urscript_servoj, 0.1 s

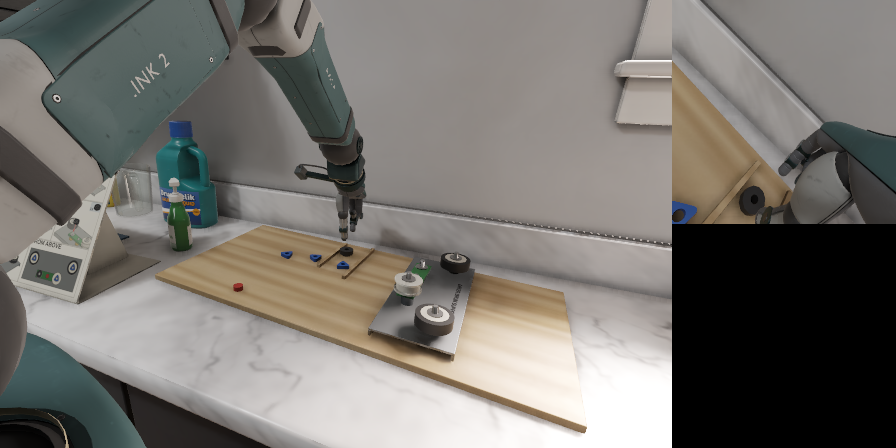R joints -15 46 81 16 0, 722 193 74, 0 0 -100, 97 26 0, 26, tips 15 18 125, 16 75 126, 6 44 74. Torso joints 689. Base. Camera 83 -232 362, 76 55 -34, 59 -80 3
servoj([-0.2613, 0.8048, 1.4111, 0.2836, -0.0006])
rq_move(186)
set_thumb([0.015, 0.018, 0.125])
set_index([0.016, 0.075, 0.126])
set_middle([0.006, 0.044, 0.074])
set_torso([0.689])
set_base([0.000, 0.000, 0.0000])

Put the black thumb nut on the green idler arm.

servoj([-0.2647, 0.8325, 1.4155, 0.2503, -0.0037])
rq_move(185)
set_thumb([0.015, 0.018, 0.124])
set_middle([0.005, 0.044, 0.074])
set_base([0.000, 0.000, 0.0003])
